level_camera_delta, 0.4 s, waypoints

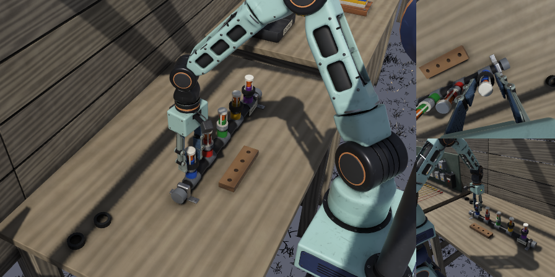R -58 892 951, 0 100 0, -61 0 -79, 53. Base. Camera 1004, -1 65 76, 100 1 0

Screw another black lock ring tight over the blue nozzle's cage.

R500501500500471500486 B500500500
